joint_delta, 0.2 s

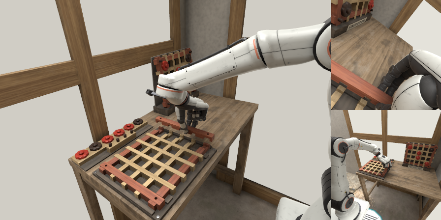R joints 1 11 105 -70 86 87, 570 -170 83, 3 -10 -99, -9 -99 9, 20, tips 21 45 176, 33 85 178, 9 86 178, -14 61 79, -31 59 72. Torso joints 342. Base. Camera 250 480 524, 50 -75 -44, -84 -53 -6

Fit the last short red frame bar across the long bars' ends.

R477510502506510516485t503531489i498485494m499485493r499500500l501499500 B500500500
